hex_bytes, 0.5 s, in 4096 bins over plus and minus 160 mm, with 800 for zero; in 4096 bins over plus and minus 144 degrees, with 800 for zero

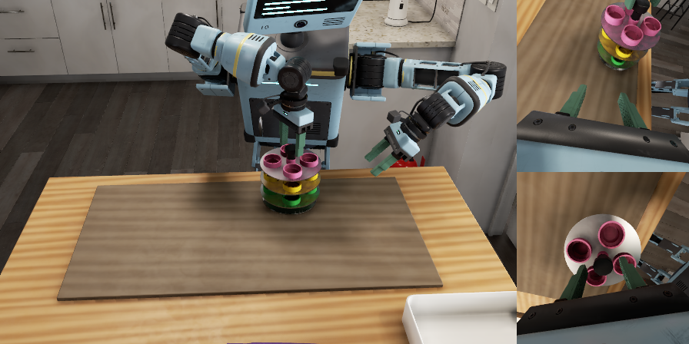R 84 730 1175, -1 100 1, -56 -1 83, 58. L 301 765 1139, -67 74 -3, -5 -1 100, 58. Base. Camera 920, 0 57 82, 100 1 0

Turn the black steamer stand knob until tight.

78DA6F63C800800800799800800800800800800783800800800
